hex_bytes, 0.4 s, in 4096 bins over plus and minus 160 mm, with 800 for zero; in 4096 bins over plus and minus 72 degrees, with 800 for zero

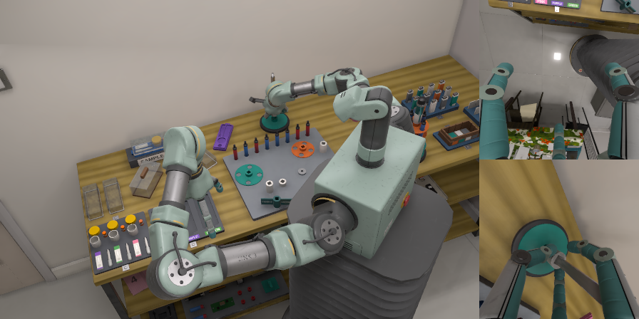R 25 1356 1546, -10 84 54, 64 -36 68, 29, tips 0 -13 147, 20 11 147, -27 16 146. L -181 966 739, 0 100 0, 58 0 81, 142, tips 0 82 147, 71 -41 147, -71 -41 147. Base. Camera 1429, -6 73 68, 100 8 0

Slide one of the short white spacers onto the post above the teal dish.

7B87CC871800800800E73800800800800800800800800800800800800800800800000800800800800800800800800800800800800
